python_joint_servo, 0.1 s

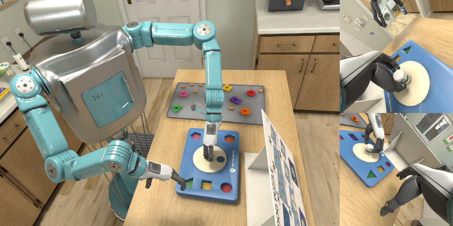R joints 47 13 -31 90 41 -84 -8, 542 -74 162, 0 0 -100, 70 71 0, 96, tips 15 -12 123, 21 106 124, 4 106 125. L joints 93 42 -119 89 98 -24 -12, 519 175 84, 0 0 -100, -60 80 0, 43, tips 15 -18 124, 24 -75 126, 6 -76 125. Torso joints 403. Base. Camera 931 -263 883, -60 41 -68, 66 74 -14
right.servo_j([0.827, 0.219, -0.539, 1.570, 0.710, -1.472, -0.147])
right.gripper.move(0.096)
right.move_thumb(0.015, -0.012, 0.123)
right.move_index(0.021, 0.106, 0.124)
right.move_middle(0.004, 0.106, 0.125)
left.servo_j([1.623, 0.739, -2.077, 1.561, 1.707, -0.419, -0.211])
left.gripper.move(0.043)
left.move_thumb(0.015, -0.018, 0.124)
left.move_index(0.024, -0.075, 0.126)
left.move_middle(0.006, -0.076, 0.125)
torso.move(0.403)
base.move(0.000, 0.000, 0.000)

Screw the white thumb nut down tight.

right.servo_j([0.827, 0.219, -0.540, 1.568, 0.710, -1.471, -0.148])
left.servo_j([1.722, 0.705, -2.228, 1.640, 1.333, -0.349, 0.386])
left.move_middle(0.006, -0.077, 0.125)
